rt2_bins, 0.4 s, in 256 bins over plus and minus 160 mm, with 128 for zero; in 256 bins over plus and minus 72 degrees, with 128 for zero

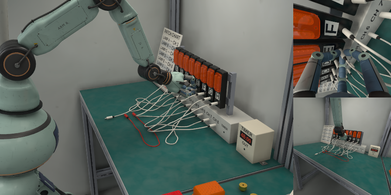R 677 48 138, 86 11 -50, -51 25 -82, 6, tips 0 -12 143, 11 7 146, -7 5 145. Base. Camera 23 -1136 681, 32 86 -40, 94 -35 -2

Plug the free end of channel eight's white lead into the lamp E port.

0 137 128 129 128 128 128 224 128 128 128 128 128 128 128 128 128 128 128 128
